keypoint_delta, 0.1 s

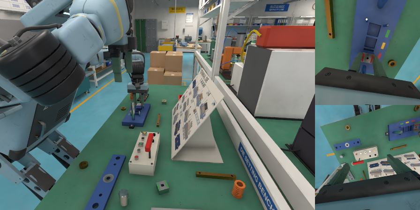R -110 132 540, 0 100 0, 12 0 99, 110. L -107 391 870, 1 100 -1, -99 1 12, 32. Base. Camera 449, 0 42 91, 100 0 0

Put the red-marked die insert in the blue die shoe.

R500500500 L500505500511500499489500501
